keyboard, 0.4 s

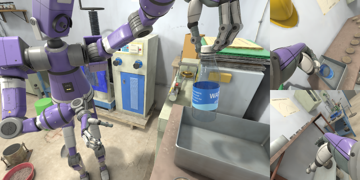R -131 437 397, 94 22 -27, -28 0 -96, 89, tips 15 -5 125, 21 99 126, 4 99 125, -12 99 122. L 159 60 300, 12 98 -15, -57 19 80, 22, tips 16 -27 124, 21 -64 125, 4 -65 125, -13 -60 121. Camera 442, 0 49 87, 100 1 0

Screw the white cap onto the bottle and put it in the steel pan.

R> x1 L> d11 f36 s12 i3 j3 x15
